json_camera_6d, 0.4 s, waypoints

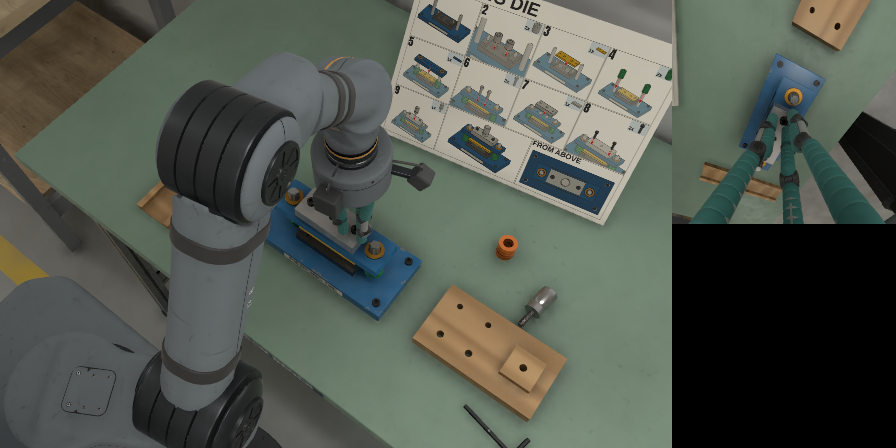R 28 4 958, 5 48 88, 51 74 -43, 20. Camera 970, -4 -48 -88
{"arm": {"position": [0.028, 0.004, 0.958], "rotation": [0.861, -0.465, 0.207, 0.507, 0.745, -0.434], "gripper": 0.020}}

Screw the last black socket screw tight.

{"arm": {"position": [0.028, 0.004, 0.958], "rotation": [0.890, -0.418, 0.181, 0.453, 0.773, -0.445], "gripper": 0.020}}
